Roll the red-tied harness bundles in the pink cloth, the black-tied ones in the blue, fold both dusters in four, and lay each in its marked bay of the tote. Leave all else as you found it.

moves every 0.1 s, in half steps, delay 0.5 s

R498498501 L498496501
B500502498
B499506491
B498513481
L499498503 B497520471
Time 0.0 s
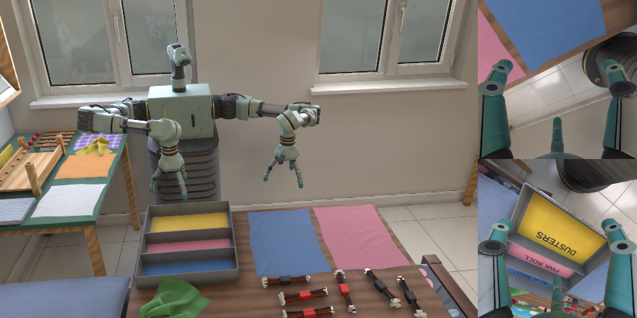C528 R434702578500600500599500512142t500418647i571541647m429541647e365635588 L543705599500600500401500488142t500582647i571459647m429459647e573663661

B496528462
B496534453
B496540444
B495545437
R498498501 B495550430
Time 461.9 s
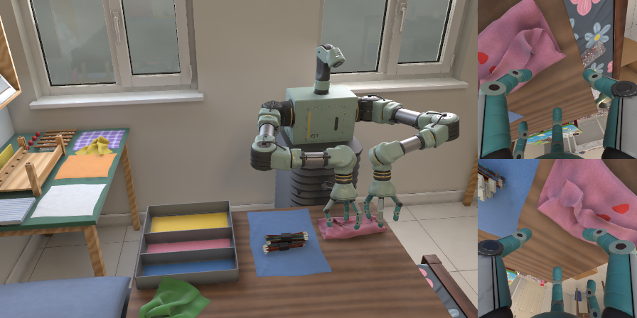C528 R591723546504596471599499512089t500447647i545526647m454526647e519665571 L626723551504596471599500513089t500553647i546474647m455474647e687651594

R500518500 L499518506
R500520504 L499518506e495510496
R498516508 L498514508
R499510513 L498510511
R498504515 L498504515
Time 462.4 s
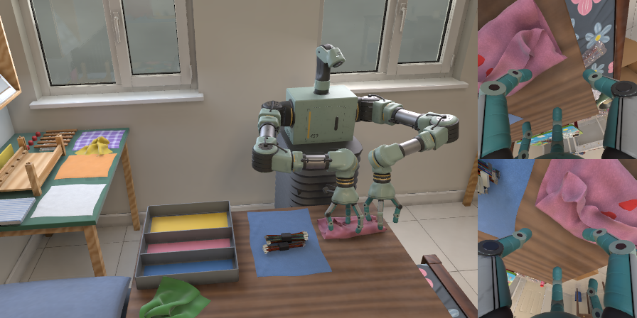C528 R592726544504596471599499512089t500447647i545526647m454526647e520667570 L626726550504596471599500513089t500553647i546474647m455474647e687653594

R497500518 L499500517
R496498519 L499498520
R495498522 L497498521
R496498524 L496498524
R496498527 L496498524
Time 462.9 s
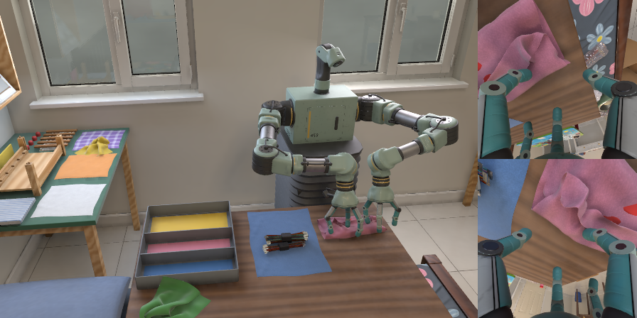C528 R592729545504596471599499512089t500447647i545526647m454526647e520669571 L626730552504596471599500512089t500553647i546474647m455474647e687654593

R497498528 L497498525
R497498528 L497498525
R497498528 L497498525
R496498527 L496498524
R495498525 L495498522
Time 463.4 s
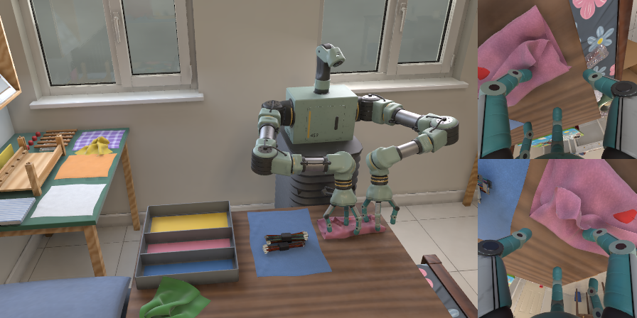C528 R591730549504595471599499512089t500447647i545526646m454526647e519669571 L625730555504596471599500513089t500553647i545474647m455474647e688654594

R496498524 L495498522i502499500
R496498524i501500500 L495498522
R497498525 L498500523
R496498524 L498500523
R496500524i501501500 L497500521
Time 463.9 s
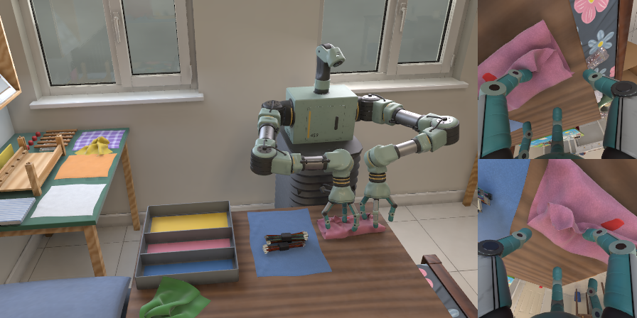C528 R591730553504595471599499512089t500447647i545526646m454526647e518669571 L625730559504596471599500513089t500553647i545474647m455474647e688655594

R496500524 L497498521i500501500
R496500524 L497498521
R498500523 L497500521
R498500523 L497502521i499500500
R498502523 L497504521
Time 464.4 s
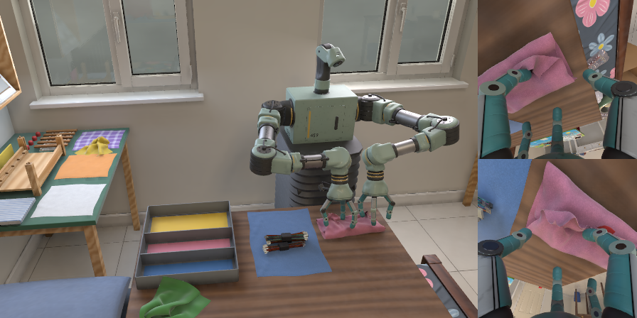C528 R590730558504595471599499512089t500447647i545526646m454526647e518670571 L624730563504596471599500513090t500553647i546473647m455474647e688655594

R498504523i501499500 L497504521
R497506521 L497504518
R497506518 L498504515
R499502513 L498502511
hold
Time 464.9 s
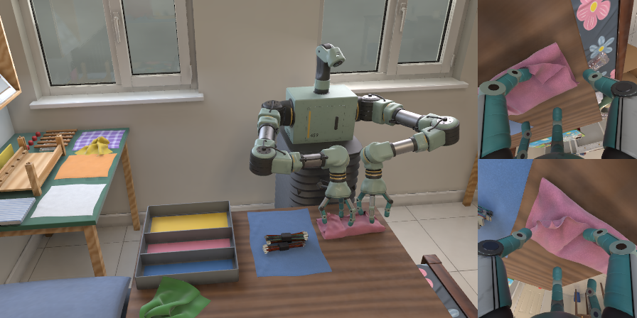C528 R590730562504595471599499512090t500447647i545527646m454526647e518670571 L624730567504596471599500513089t500553647i546474647m455474647e688655594

hold
R499498503i500501500 L499498503
hold
hold
hold
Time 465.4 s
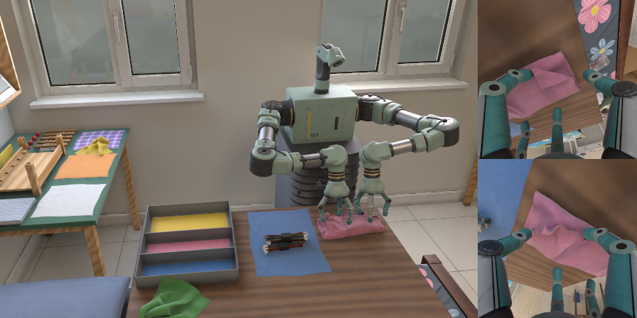C528 R589731565504596471599499512090t500447647i546526646m454526647e518671571 L624731570504596471599500513089t500553647i545473647m455474647e688656594

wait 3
R497494502503500501500t500492500i507504500m493504500 L501494502503500501500t500508500i508496500m492495500
R495492503506500501500t500484500i515508500m485509500 L502492503506500501500t500516500i515492500m485491500e501488502
R495488503511500502500t500476500i521512500m479512500 L505488504510500501500t500525500i521488500m479488500e505488504
R495486503514500503500t500481501i519511500m481511500 L506486506514500500500t500519500i519489499m481489499
R495488503515500502500t500487500m488507499 L505490504517500501500t500512500
R497490502517500501500 L506490501518500503500t500505499
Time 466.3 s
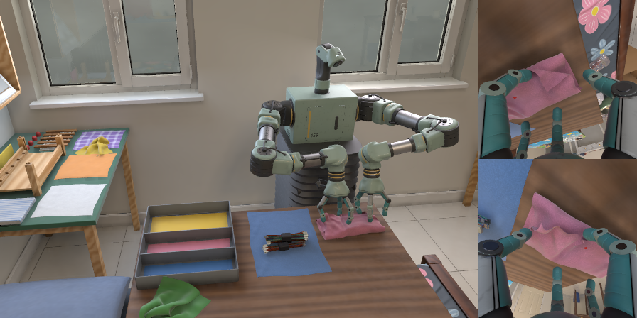C528 R589731565504596471599499512097t500443647i549528647m451528647e518671571 L624731570503596471599500513097t500557647i549472647m451472647e688656594

R498494501518500503500t500497499 L504494500518500503500t500504500
R499496498520500501500 L503498498518500503500t500502499
R500500496520500501500 L502500496518500503500
R500502493520500501500 L503502493518500503500t500499500
R501506490518500503500 L501504490518500503500
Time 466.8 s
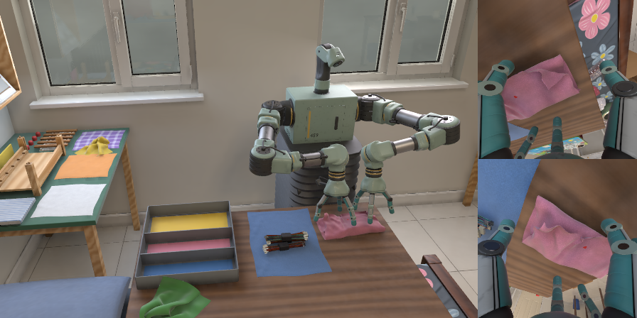C528 R588730566503598479599500512142t500419647i571541647m430541647e517670571 L625730571503598480599500512142t500580647i570459646m430459646e689654595

R502508489517500501500 L501508490518500503500
R501508490515500502500 L501510490515500502500
R501508490 L502508492513500501500
hold
R499502498503500501500
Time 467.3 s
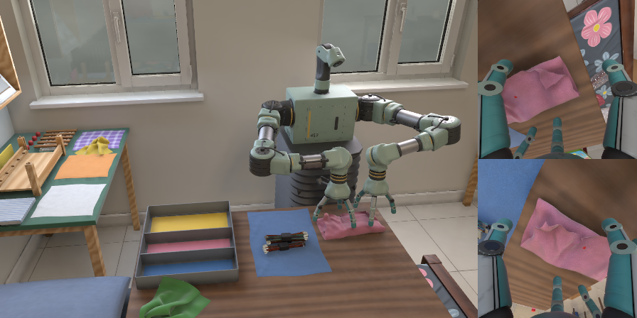C528 R588730565501600492599500512142t500418646i571541647m429541647e517671571 L625730570501600492599500512142t500582646i571459646m429459646e690655595

hold
hold
L498498501
hold
hold
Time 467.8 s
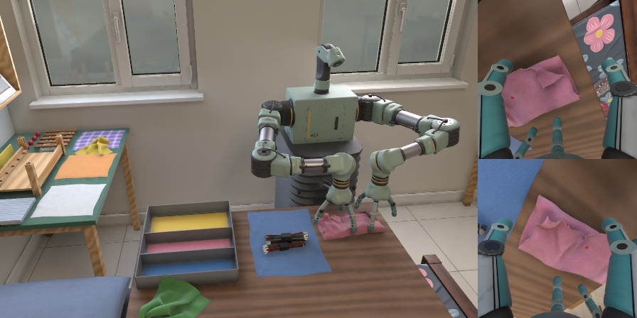C528 R589732563500600499599500512142t500418646i571541647m429541647e519672571 L626732568500600500599500512142t500582647i571459646m429459646e689657594

hold
L498498501
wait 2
R499502503 L498502501
R499506503 L499506503
R498514501 L499514503
R500518500 L499520503
R500522500 L499522503
R500522500 L498524501
R501520502 L498520501
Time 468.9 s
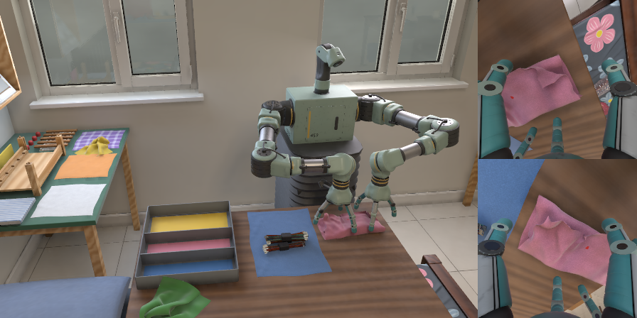C528 R589732563500600500599500512142t500418646i571541647m429541647e519672571 L625732568500600500599500512142t500582647i571459646m429459646e688657594

R498516501 L498516501
hold
R498504501
hold
hold
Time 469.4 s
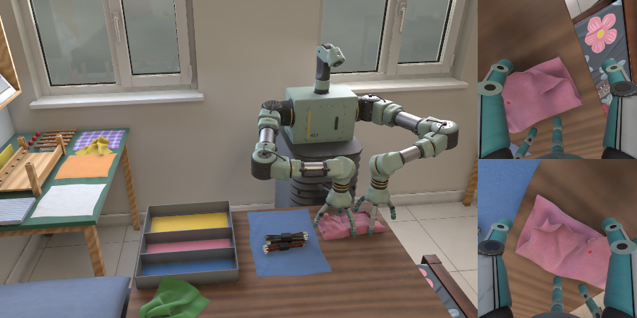C528 R589737563500600500599500512142t500418646i571541647m429541647e519675571 L625737568500600500599500512142t500582647i571459646m429459646e688660594

hold
Rt500505500i496498500m504498500 Lt500496500i495503500m504503500
Rt500513500i490494500m511494500 Lt500488500i489507500m511506500
Ri490494500 Lt500488500i489506500m511506500
Rt500510500i491495500m509494500 Lt500490500i490506500m510506500
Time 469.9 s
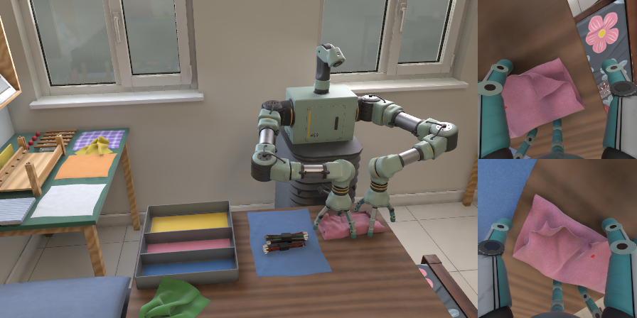C528 R589738563500600500599500512142t500418646i571541647m429541647e519676572 L625738568500600500599500512142t500582647i571459646m429459646e688661594

Rt500506500i491495500m509495500 Lt500494500i490505500m510506500
Rt500505500i497498500m504498500 Lt500495500i495503500m504503500
Rt500505500i497498500m504498500 Lt500495500i495503500m504502500
Rt500502500i500500499m501500500 Lt500495500i499500500m501500500
Rt500498500i494497500m507496500 Lt500501500i493504500m507504500
Rt500499500i498499500m502498500 Lt500501500i497501500m503501500
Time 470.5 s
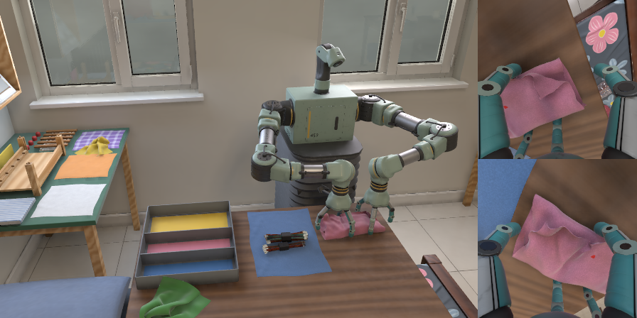C528 R589738563500600500599500512120t500432647i559534647m441534647e519676572 L625738568500600500599500512118t500568647i558467646m442466647e688661594

Rt500501500i498499500m502499500 Li498500500m501500500
Rt500507500i493496500m506496500 Lt500494500i495503501m505503501
Rt500501500i499500500m501499500 Lt500497499i500499500m501501500
Rt500504500i494497500m507496500 Lt500497500i495503500m504502500
Rt500499500i500501500m500501500 Lt500496500i490505500m509505500
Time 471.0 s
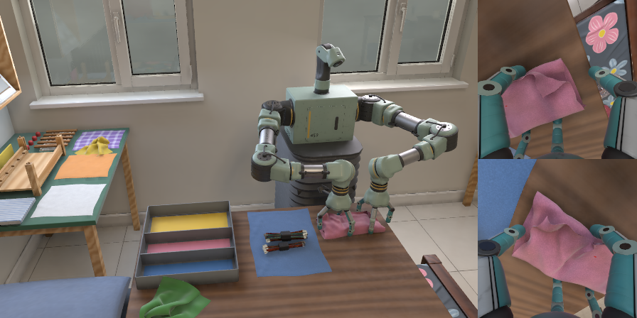C528 R589738563500600500599500512109t500435647i554531647m447531647e519676572 L625739568500600500599500512106t500564647i551471646m448470647e688661594

R500496500 L500498500t500499500i501499500m501500500
hold
R502496499i499500500m501500500 L499498498t500502500i502497500
hold
R502498499 L497498499i500499500
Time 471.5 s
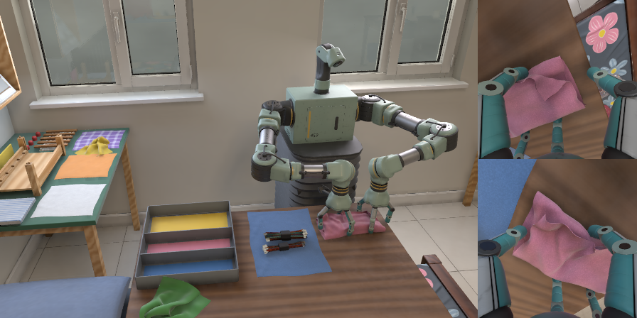C528 R589738563500600500599500512105t500440647i553530646m447530646e519676572 L625738568500600500599500512102t500559647i550472646m448470647e688661594

R502498499i498500500 L497496499
R502498499 L497496499
R502498499 L499496498i500501500
R502496499m502500500 L499498498
R502496499 L499498498
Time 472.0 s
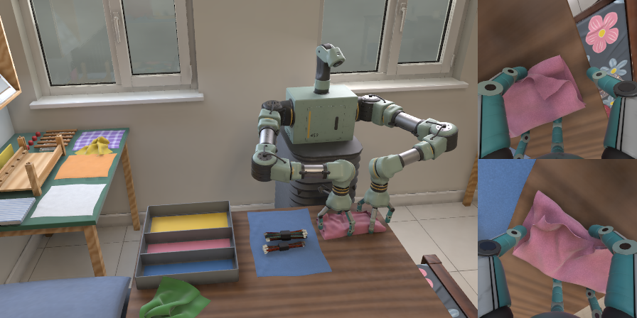C528 R589738563500600500599500512107t500439647i554531646m447531646e519676572 L625739568500600500599500512103t500559647i552470647m449470647e688661594

R502496499 L499498498i499500500
Ri498500501 L497498499
R502498499 L497498499
Ri497500501 L497498499
R502498499i497500500m502499501 L499496498
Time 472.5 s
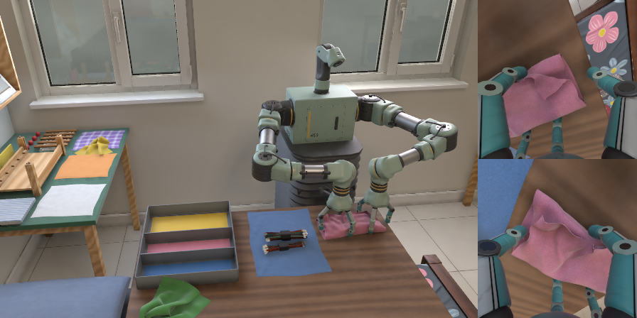C528 R589738562500600500599500512107t500439647i553531646m447531646e520676572 L625738567500600500599500512103t500559647i552470647m449470647e687661593

L499496498
L499496498
R500498500
hold
Rm502500500 L498498501
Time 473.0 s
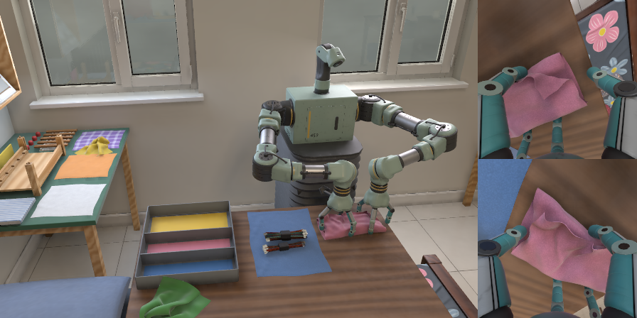C528 R590738562500600500599500512106t500439647i553531647m447531646e520676571 L625739566500600500599500512103t500559647i552470647m449470647e687661593

hold
hold
hold
hold
Rm502500500
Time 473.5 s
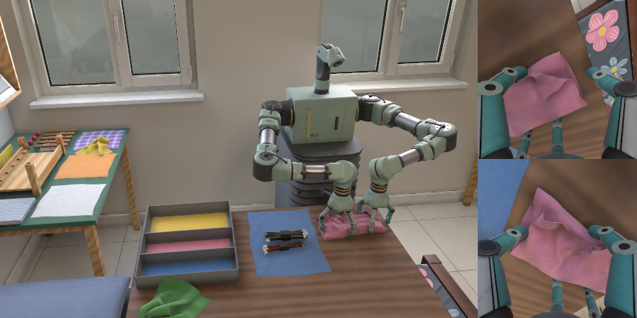C528 R590738561500600500599500512106t500439647i553531647m447530647e520676571 L625738566500600500599500512103t500559647i552470647m449470647e687661593

Ri497499500m502500499
hold
hold
hold
hold
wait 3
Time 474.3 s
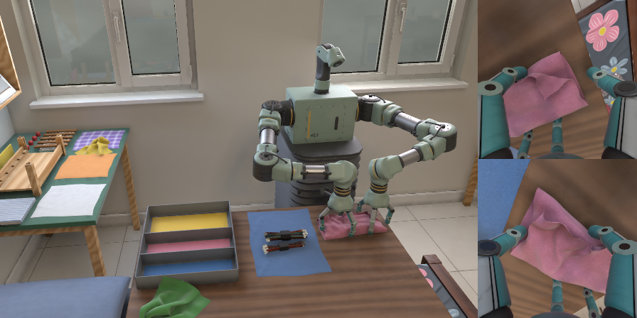C528 R590738561500600500599500512106t500439647i553531647m447531646e520676571 L624738566500600500599500512103t500559647i552470647m449470647e687661593

Rm502500501
Rt500495500i502502500m498502501 Lt500505500i504497500m495498500
Rt500492500i506504500m494504501 Lt500510500i508495500m492495500
Ri507505500m493505501 Lt500509500
Ri505503500m495502500
hold
Ri501500500
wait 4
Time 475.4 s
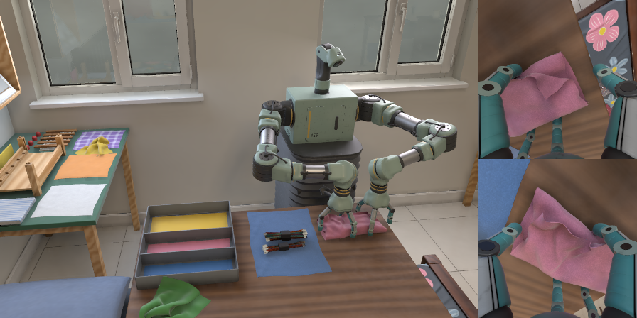C528 R590738561500600500599500512122t500431647i559535647m440535647e520676571 L624738566500600500599500512121t500569647i560466647m441466647e687661593

R498494501 L500494500
R498490501 L500490500
R498480501 L501482502
R498472501 L499472503
R498462501 L500462504
R497454502500498500500 L501454502
R494448502500494500500 L504448502500504500500
R488440500500490500500 L510442501500510500500
R473432496500480500500 L528432499500520500500
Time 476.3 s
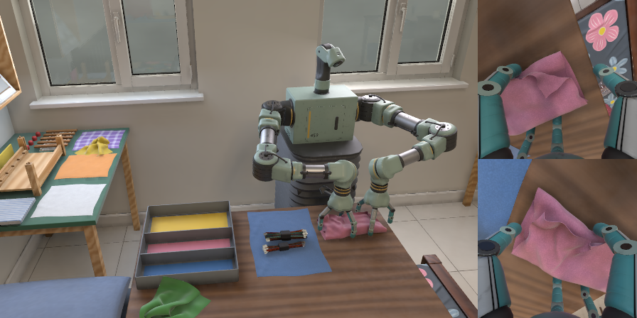C528 R590736561500600500599500512122t500431647i560535647m440534647e520675571 L625737566500600500599500512122t500569647i560466647m441465647e687660593

R457424492500472500500 L544424498500528500500
R448426489500470500500 L553426497500530500500
R451436491500474500500 L550436496500526500500e530452528
R465458494 L534458497
L519476500
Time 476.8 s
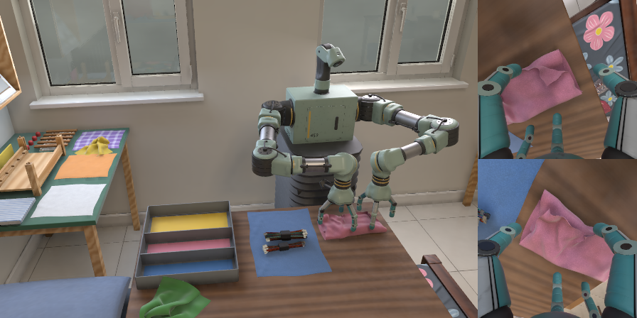C528 R589728561500600500599500515122t500431647i560535647m440534647e519668571 L626728566500600500600500510122t500569647i560465647m441465647e689653595

hold
hold
hold
R499496503
B500497500
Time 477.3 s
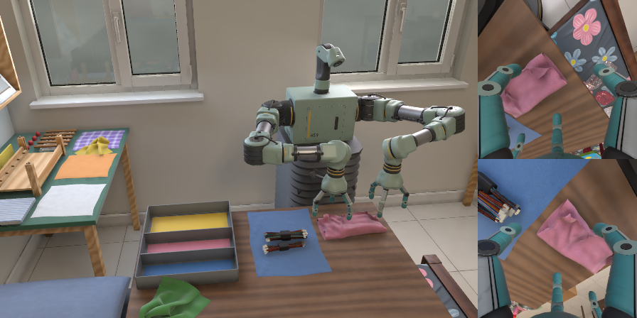C528 R580716559501600500595500531122t500431647i560535647m440534647e511659572 L634716565500600500600500493122t500569647i560465647m441465647e695645600

B501488499
B502474499
B504460498
L487496499 B505448497
B506439496
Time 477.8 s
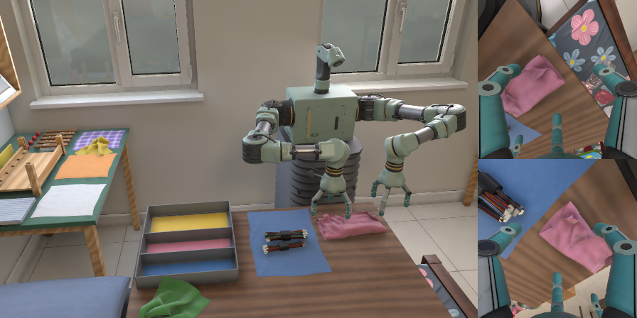C528 R580716559500600500595500531122t500431647i560535647m440534647e511659572 L635716565500600500600500493122t500569647i560465647m441465647e694645600

B506433497
B506431497
B506433497
B506438497
B505446497
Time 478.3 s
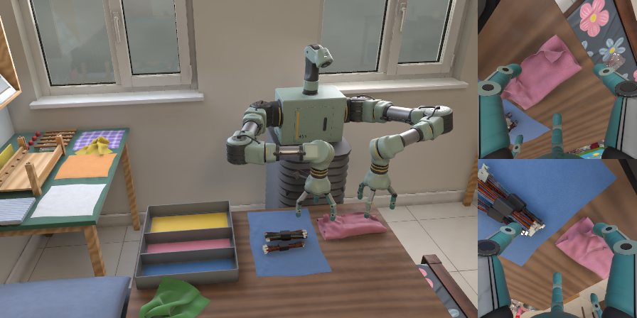C528 R559716555500600500595500531122t500431647i560535647m440534647e489659569 L613716560500600500600500492122t500569647i560465647m441465647e673645595

B504456497
B502470498
B501484499
hold
hold
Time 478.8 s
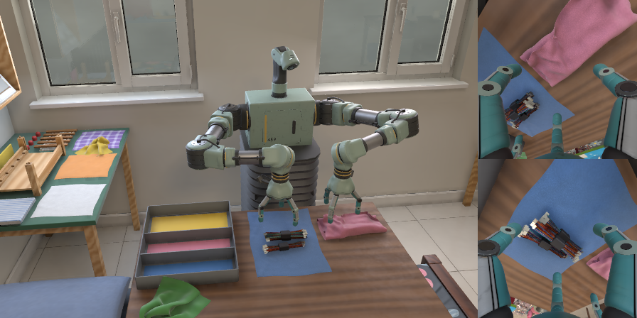C528 R526716549501600500595499530122t500431647i560535647m440534647e458659563 L581716554500600500600500491122t500569647i560465647m441465647e642645588

hold
hold
hold
hold
hold
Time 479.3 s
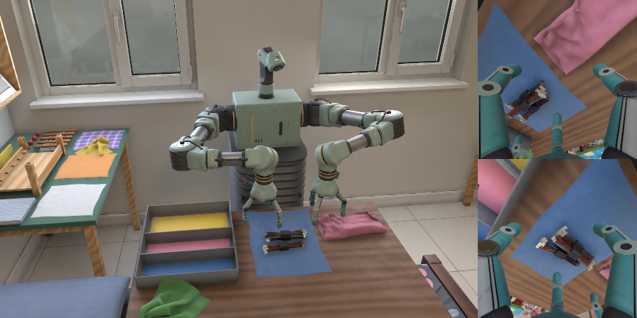C528 R519716548500600500596500529122t500431647i560535647m440534647e450659562 L574716553500600500600500491122t500569647i560465647m441465647e634645587

hold
R502498492t500506500i496497500m504498500 L495498492t500493500i495503500m504503500
R501498480500502500500t500512500i490494500m510495500 L489498479500498500500t500487500i490506500m510506500
R503500465500506500500 L479498459500496500500i490506500m510506500
R503500453500508500500t500508500i490494500m509495500 L474500445500494500500i490506500m510506500
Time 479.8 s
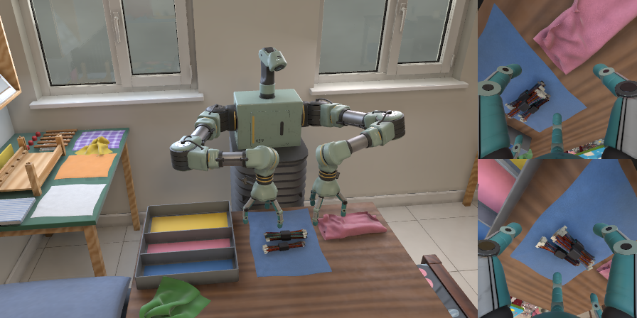C528 R518716547500600500596500529122t500431647i560535647m440534647e449659562 L573716552500600500600500491122t500569647i560465647m441465647e634645586

R505502445500508500500i490494500m509494500 L471502436500492500500t500497500i490506500m510506500
R504502440500508500500t500503500i490494500m510494500 L471504433500492500500t500497500i489506500m510506500
R506504439500508500500t500505500i490494500m510494500 L471504433500492500500t500495500i490506500m510506500
R506506439498508501500t500507500i490494500m510494500 L472504435497492499500t500492500i490506500m510506500
R506508439498508501500t500508500i490494500m510494500 L475506435497492499500t500491500i490506500m510506500
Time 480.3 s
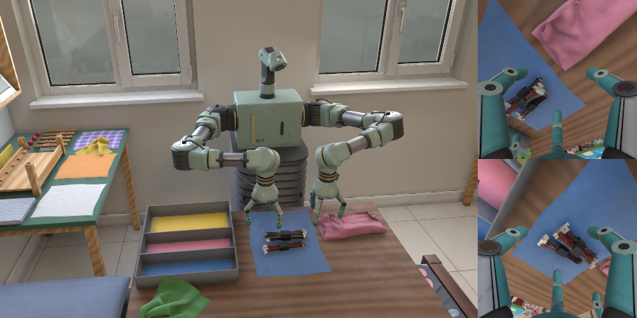C528 R519716542500600500596500527097t500443647i549528647m450529647e451659562 L570716546500600500600500493096t500556647i548472647m452472647e630645584

R507510441498508501500t500509500i489494500m511494500 L476508437497492499500t500489500i490506500m511506500
R507510441500510500500t500511500i489494500m511494500 L479510437500492500500t500488500i490506500m510506500
R507512441500510500500t500512500i495497500m506497500 L479510437500492500500t500488500i496502500m505503500
R505516442499510498500t500512500i495497500m505497500 L480514439498492501500t500487500i495502500m504503500
R505522442499508498500t500506499i498499499m502499499 L481520441498494501500t500497499i495503499m505503499
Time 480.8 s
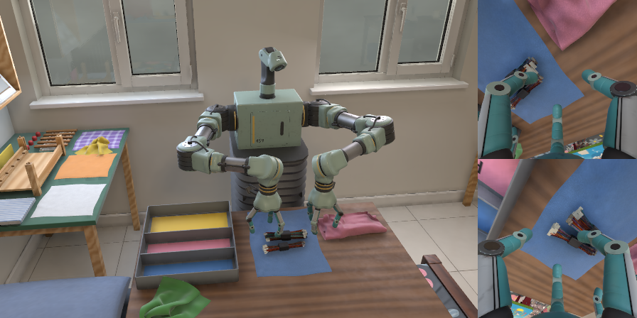C528 R520717531500600500598500522072t500450647i535520647m463521647e456659561 L565717534500600500600500498070t500548647i535480647m465480647e620647578

R507528444499508498500t500506498i489494496m511494496 L485530443498494501500t500490496i484509494m516509494
R507536444499510498500t500504500i499499500m502499500 L488536444498494501500t500497499i497502499m503502499
R508544445499510498500t500506499i494497498m506496498 L489544445498494501500t500489497i491505496m509505496
R507548448499510498500t500513496i487492494m514492494 L488548448498494501500t500502502i507496503m492495503
R505542456497508499500t500501500i500500501m501500500 L491544456498494501500t500502502
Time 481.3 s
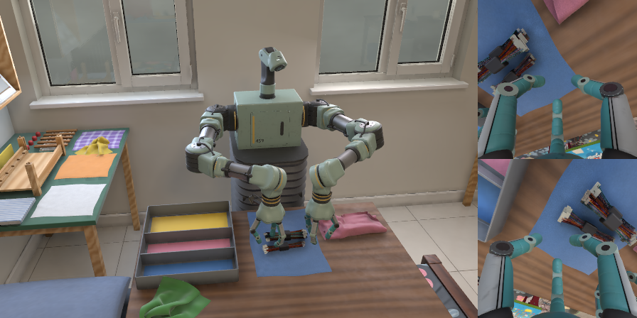C528 R522721519500600501599500516046t500467647i525515647m474515647e464660560 L562720522500600501600500503043t500531647i525485647m475486647e609650573

R503534467i507504503m494504503 L493536467
R501520480 Li504498501
Rt500498501 L498508494
hold
Rm499500500
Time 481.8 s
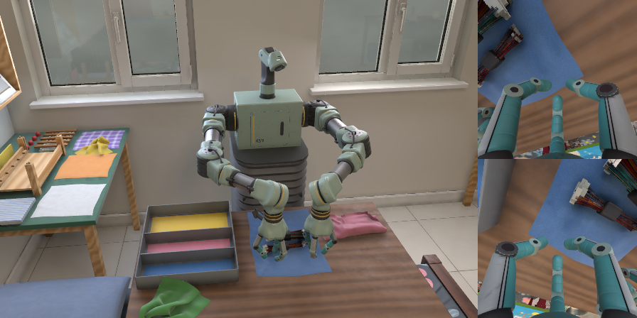C528 R523729508501600501600499510020t500478644i514508642m486508642e474665559 L559729510499600500600501507034t500527646i520488645m479488646e597658570

R499498503500502500500 L499498503
hold
hold
hold
hold
hold
